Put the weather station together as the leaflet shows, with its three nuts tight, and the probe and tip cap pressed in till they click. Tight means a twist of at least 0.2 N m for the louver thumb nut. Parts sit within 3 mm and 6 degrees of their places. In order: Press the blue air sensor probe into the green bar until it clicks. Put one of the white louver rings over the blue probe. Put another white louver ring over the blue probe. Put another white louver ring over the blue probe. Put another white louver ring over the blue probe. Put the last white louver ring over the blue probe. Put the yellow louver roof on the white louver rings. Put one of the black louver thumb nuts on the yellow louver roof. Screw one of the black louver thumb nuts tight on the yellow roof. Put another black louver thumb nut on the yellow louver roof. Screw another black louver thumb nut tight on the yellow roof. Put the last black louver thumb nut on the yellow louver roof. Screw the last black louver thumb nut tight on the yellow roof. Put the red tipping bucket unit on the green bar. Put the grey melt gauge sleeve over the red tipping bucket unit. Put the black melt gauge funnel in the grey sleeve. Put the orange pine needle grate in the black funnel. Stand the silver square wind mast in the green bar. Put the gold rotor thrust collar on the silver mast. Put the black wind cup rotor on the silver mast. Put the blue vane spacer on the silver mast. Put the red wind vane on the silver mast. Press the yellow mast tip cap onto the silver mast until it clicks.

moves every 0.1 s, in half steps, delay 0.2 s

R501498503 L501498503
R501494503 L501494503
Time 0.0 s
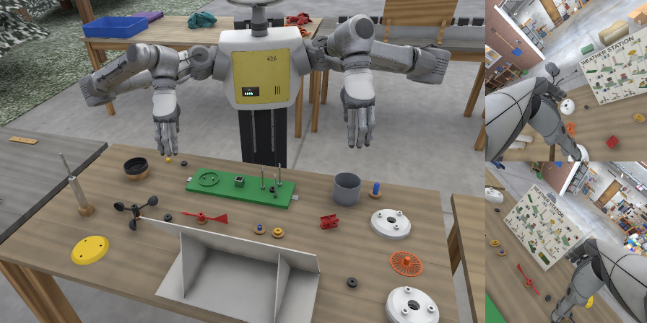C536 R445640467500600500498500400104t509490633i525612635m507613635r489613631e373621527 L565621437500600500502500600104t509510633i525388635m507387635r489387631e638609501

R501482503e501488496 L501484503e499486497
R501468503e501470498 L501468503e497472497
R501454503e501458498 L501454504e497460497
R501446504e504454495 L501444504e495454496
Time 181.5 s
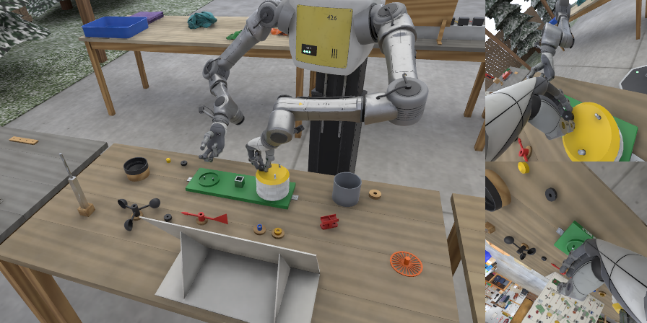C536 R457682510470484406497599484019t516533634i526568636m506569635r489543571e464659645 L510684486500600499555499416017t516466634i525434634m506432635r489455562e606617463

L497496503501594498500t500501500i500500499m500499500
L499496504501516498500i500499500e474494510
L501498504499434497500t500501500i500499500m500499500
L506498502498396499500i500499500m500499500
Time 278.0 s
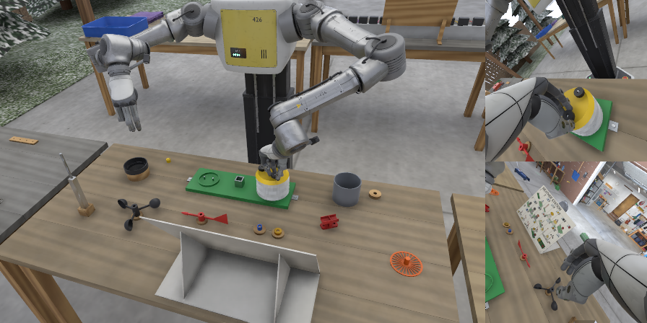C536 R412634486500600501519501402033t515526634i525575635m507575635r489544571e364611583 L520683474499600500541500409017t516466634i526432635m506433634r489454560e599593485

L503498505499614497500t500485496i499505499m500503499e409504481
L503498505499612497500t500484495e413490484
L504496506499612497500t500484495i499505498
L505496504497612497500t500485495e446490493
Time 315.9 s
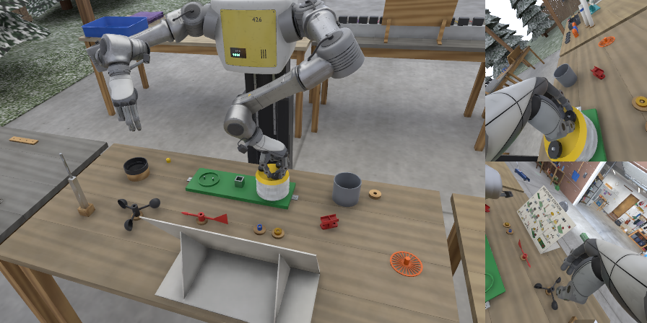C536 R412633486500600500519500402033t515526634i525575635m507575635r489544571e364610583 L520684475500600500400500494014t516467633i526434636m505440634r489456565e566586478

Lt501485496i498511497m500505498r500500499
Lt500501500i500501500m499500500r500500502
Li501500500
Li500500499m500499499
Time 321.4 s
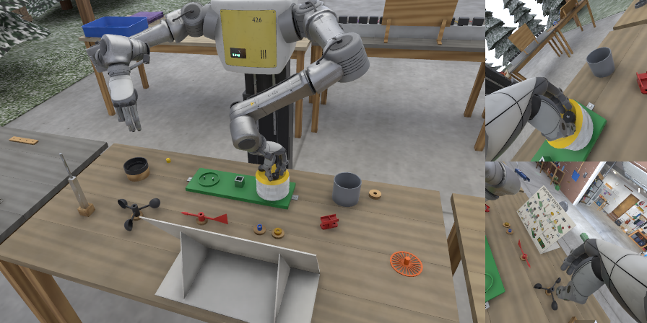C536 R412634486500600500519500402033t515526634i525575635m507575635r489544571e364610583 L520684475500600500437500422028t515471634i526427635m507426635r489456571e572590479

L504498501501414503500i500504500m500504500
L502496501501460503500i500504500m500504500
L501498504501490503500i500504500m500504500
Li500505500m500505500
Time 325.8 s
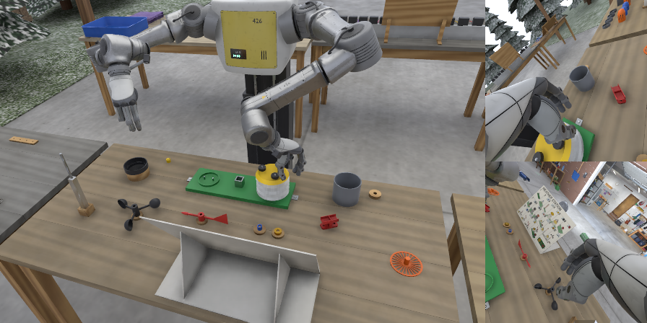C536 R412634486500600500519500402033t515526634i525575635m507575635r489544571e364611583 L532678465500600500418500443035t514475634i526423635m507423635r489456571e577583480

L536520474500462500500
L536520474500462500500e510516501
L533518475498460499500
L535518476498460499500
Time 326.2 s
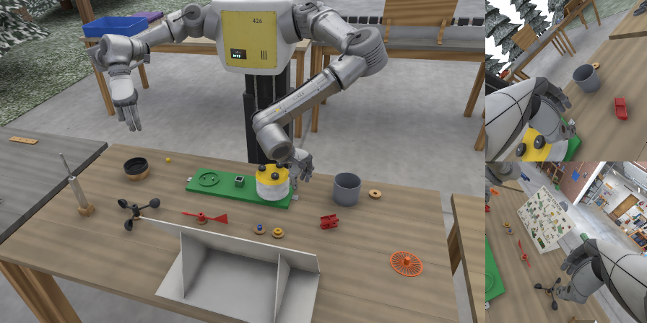C536 R413634486500600500519500402033t515526634i525575635m507575635r489544571e364611583 L539682459500600501438501422035t514475634i526423635m507423635r489456571e582587480

L535520476499460502500
L533518475499460502500
L535518476498462499500
L535518476498462499500
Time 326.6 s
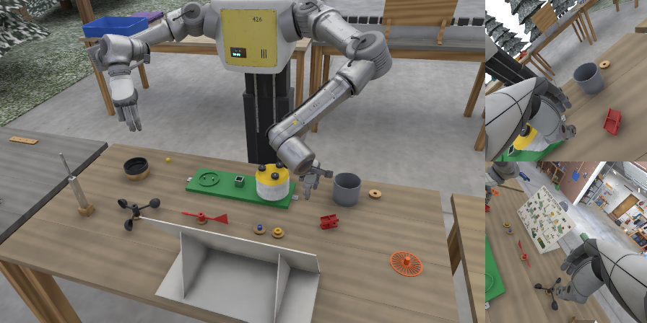C536 R413634486500600500519500402033t515526634i525575635m507575635r489544571e364610583 L546686453500600501464500407035t514475634i526423635m507423635r489456571e586590481

L533518475500460500500e503518503
L533518477500460500500
L533516475498462499500
L530514478497468501500
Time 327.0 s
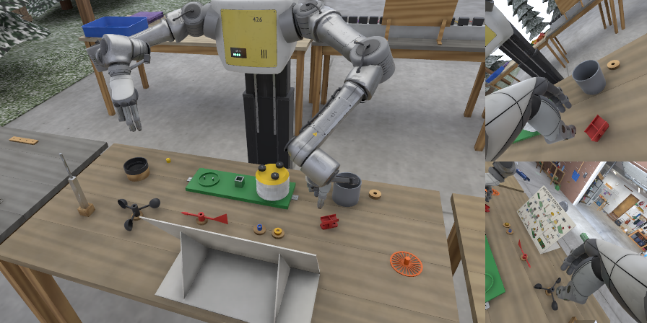C536 R413634486500600500519500402033t515526634i525575635m507575635r489544571e364610583 L554691448500600501492501400035t514475634i526423635m507423635r489456571e589594482

L524512485499472502500
L518508489500480500500
L513506494500486500500
hold
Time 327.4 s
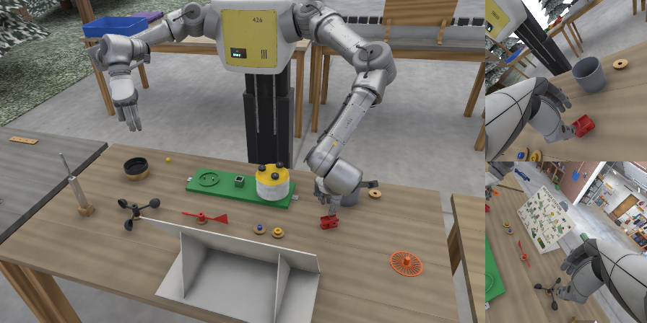C536 R413633486500600500519500402033t515526634i525575635m507575635r489544571e364610583 L559694443500600500515500401035t514475634i526423635m507423635r489456571e591598483

L502498501498498499500
hold
hold
hold
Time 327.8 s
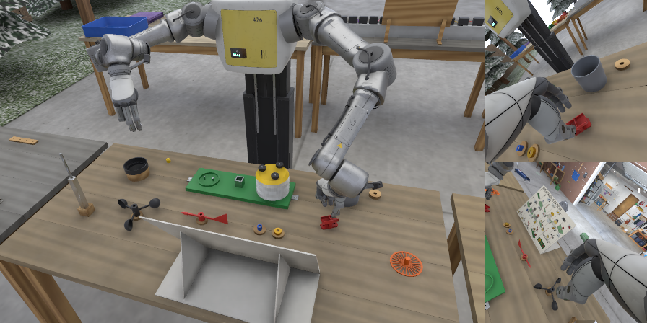C536 R413634486500600500519500402033t515526634i525575635m507575635r489544571e364610583 L560695442500600500520500402035t514475634i526423635m507423635r489456571e592599483

hold
hold
L499498504
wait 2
L499500502
L500514500
L498528499
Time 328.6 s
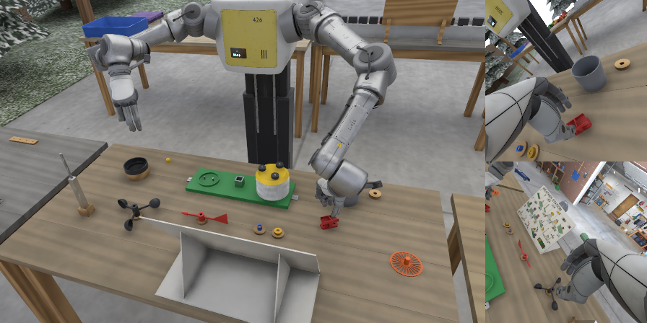C536 R413633486500600500519500402033t515526634i525575635m507575635r489544571e364610583 L560695442500600500519500402035t514475634i526423635m507423635r489456571e592599483

L500536500
L501536503e473532498
L501528503e475524498
L501518503e481518500
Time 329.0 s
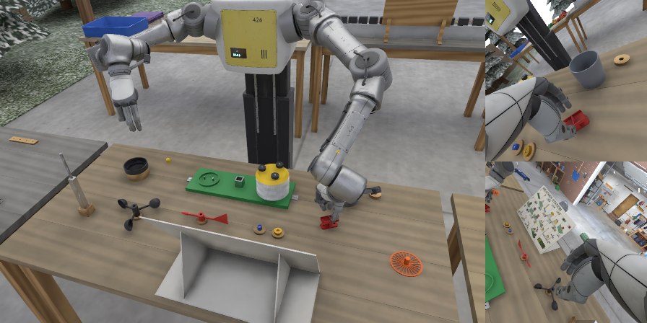C536 R413634486500600500519500402033t515526634i525575635m507575635r489544571e364610583 L560700441500600500519500402035t514475634i526423635m507423635r489456571e589604483

L499508504e485514499
Le490508499
hold
Lt500499500i500502500m500501500
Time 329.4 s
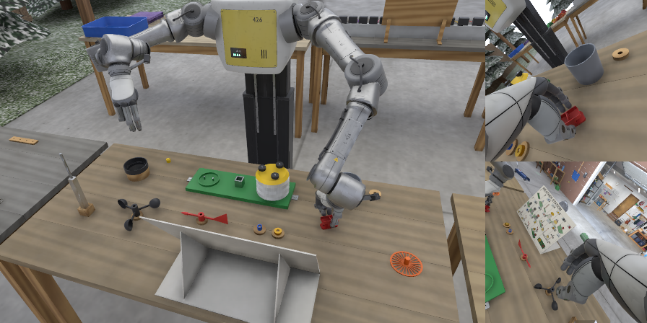C536 R413633486500600500519500402033t515526634i525575635m507575635r489544571e364610583 L560705441500600500519500402035t514475634i526423635m507423635r489456571e587607483

Lt501496500i500505500m500505500
Li500505500
Li500505500m500505500
Lt500497500i500505500m500505500
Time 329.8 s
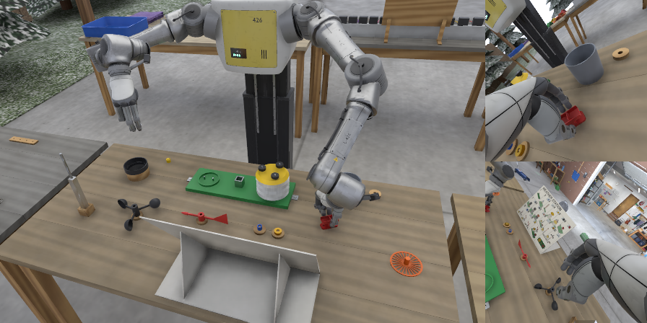C536 R413633486500600500519500402033t515526634i525575635m507575635r489544571e364610583 L560705441500600500519500402032t515473634i526426635m507425635r489456571e587606483

Li500505500m500505500
Lt500497501i500505500m500505500
Lt500501500i500501500m500501500
Lt500496499i499502499m500501499r500500499
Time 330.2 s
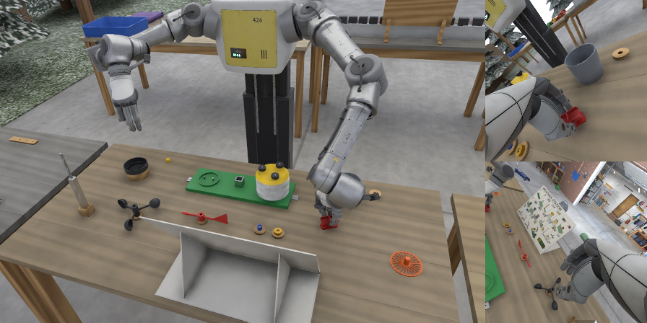C536 R413633486500600500519500402033t515526634i525575635m507575635r489544571e364610583 L560705441500600500519500402022t515470634i526432636m507431635r489456571e587606483

Lt501491497i499503498m500503498r500500497
Lt501491498i499503499
Lt501491498i499504499m500504499r500500497
Lt500492498r500500497
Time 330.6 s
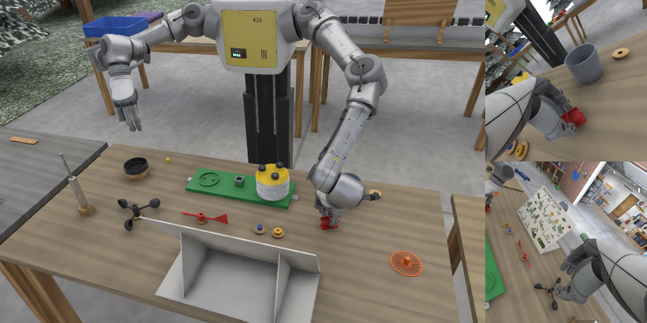C536 R413634486500600500519500402033t515526634i525575635m507575635r489544571e364610583 L560705441500600500519500402021t515470634i526433635m507432635r489456570e587606483

Lt500492499i500505499r500500497
Lt500492499r500499497
L501496503t500492499r500499497
L501482503t500492498r500499497
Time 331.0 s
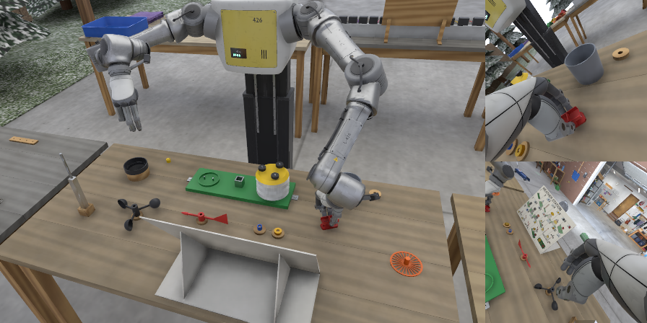C536 R413633486500600500519500402033t515526634i525575635m507575635r489544571e364610583 L560705441500600500519500402020t515469634i525433635m507433635r489456566e587606483

L495468503
L475456507500504500500t500492498r500499498
L448454512502508501500
L422460515502510501500e458480488
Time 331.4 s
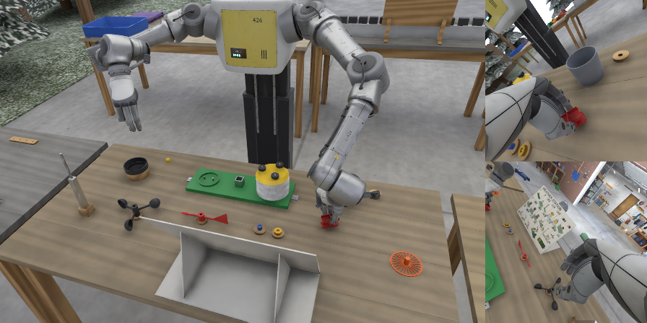C536 R413634486500600501519500402033t515526634i525575635m507575635r489544571e364610583 L560702441500600500519500402020t515469634i526433635m507432635r489455562e588604483

L404472517500512500500e440488485
L395478520500512500500e433494487
L393484520500512500500e426506489
L394486522502512501500e420506493
